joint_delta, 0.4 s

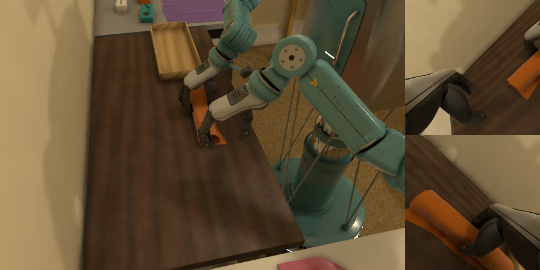R joints 51 14 -75 100 11 -88 75, 464 -7 25, 0 0 -100, 100 0 0, 35, tips 15 19 125, 21 69 126, 4 69 126. L joints 25 38 -26 131 23 -95 41, 443 221 122, 0 0 -100, -100 1 0, 52, tips 15 -13 125, 21 -81 125, 4 -80 125. Torso joints 316. Base. Camera 577 680 608, -13 -69 -71, -98 18 0

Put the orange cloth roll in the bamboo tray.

R540520549592555408474486t502530491i499481494m500489496 L500500500500500501500501t500500500i501500500m500500500 B500500500
